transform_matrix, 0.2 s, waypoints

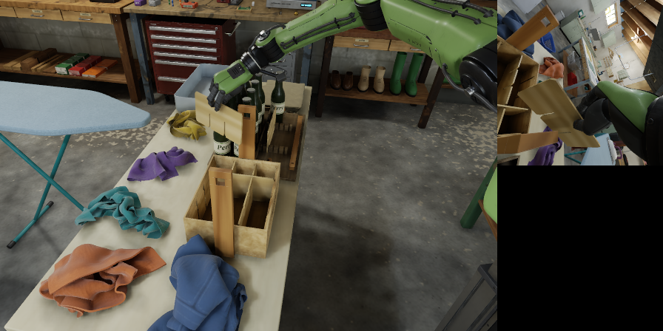R 479 -638 309, 40 -32 -86, 78 61 14, 0, tips 15 39 124, 24 53 126, 7 54 125, -10 42 56. Base. Camera 516 248 773, -11 -78 -61, -99 14 1
matrix: -0.476 0.781 0.404 0.479 0.729 0.607 -0.315 -0.638 -0.492 0.145 -0.858 0.309; gripper: 0.000; thumb: 0.015 0.039 0.124; index: 0.024 0.053 0.126; middle: 0.007 0.054 0.125; ring: -0.010 0.042 0.056
base: 0.000 0.000 0.000

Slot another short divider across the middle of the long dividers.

matrix: -0.683 0.576 0.450 0.468 0.543 0.812 -0.215 -0.566 -0.489 0.097 -0.867 0.269; thumb: 0.017 0.052 0.119; index: 0.022 0.044 0.123; middle: 0.006 0.048 0.123
base: 0.000 0.000 -0.001
